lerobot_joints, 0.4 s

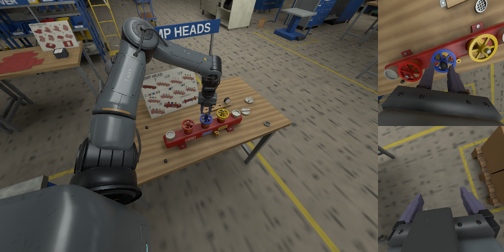R joints -29 18 -14 131 6 -71 17, 349 -220 848, 48 0 -88, 0 -100 0, 94. L joints -32 118 5 91 -58 23 -6, 421 585 1028, 0 0 -100, 92 -38 0, 34. Torso joints 467. Base. Head 75 52. Camera 180 73 1595, 16 60 -78, 96 -26 0
{"right_j1.pos": -28.9, "right_j2.pos": 18.0, "right_j3.pos": -13.7, "right_j4.pos": 130.7, "right_j5.pos": 6.1, "right_j6.pos": -71.4, "right_j7.pos": 16.6, "right_grip.pos": 100, "left_j1.pos": -32.2, "left_j2.pos": 118.5, "left_j3.pos": 4.5, "left_j4.pos": 90.9, "left_j5.pos": -58.3, "left_j6.pos": 23.3, "left_j7.pos": -5.6, "left_grip.pos": 36, "t1.pos": 467.5, "forward.pos": 0.0, "left.pos": 0.0, "turn_left.pos": 0.0, "pan.pos": 74.8, "tilt.pos": 51.6}

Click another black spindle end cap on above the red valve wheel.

{"right_j1.pos": -28.9, "right_j2.pos": 18.0, "right_j3.pos": -13.7, "right_j4.pos": 130.7, "right_j5.pos": 6.1, "right_j6.pos": -71.5, "right_j7.pos": 16.5, "right_grip.pos": 100, "left_j1.pos": -2.3, "left_j2.pos": 114.1, "left_j3.pos": -24.8, "left_j4.pos": 99.8, "left_j5.pos": -59.2, "left_j6.pos": 19.5, "left_j7.pos": -12.4, "left_grip.pos": 36, "t1.pos": 466.7, "forward.pos": 0.1, "left.pos": 0.0, "turn_left.pos": 0.0, "pan.pos": 74.7, "tilt.pos": 51.6}
